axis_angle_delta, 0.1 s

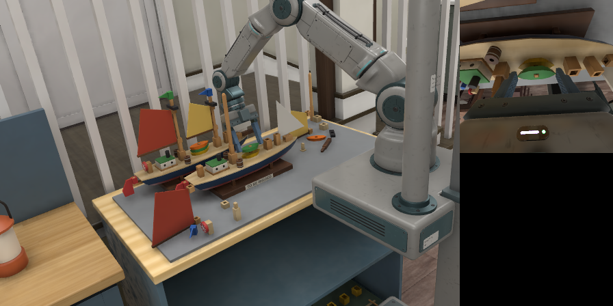R 527 152 119, -41 0 -91, 0 -100 0, 74. Base. Camera -566 868 703, 78 -46 -42, -55 -82 -13

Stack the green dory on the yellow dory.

position: 0.0 0.0 -1.2; rotation: -0.16 -0.82 -0.55 0.1; gripper: 6.4
